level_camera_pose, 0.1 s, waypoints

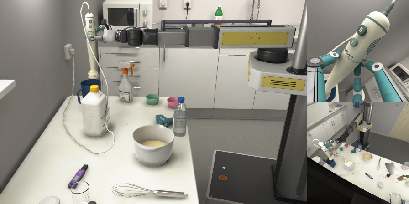R -292 344 1532, -85 6 52, 51 -10 85, 29, tips 0 -50 146, 2 5 146, -11 4 142. Camera 746, 0 42 91, 100 -1 0
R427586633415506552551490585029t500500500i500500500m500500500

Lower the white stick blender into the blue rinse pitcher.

R421586639416506554554490584014t500536491i471480470m522489483
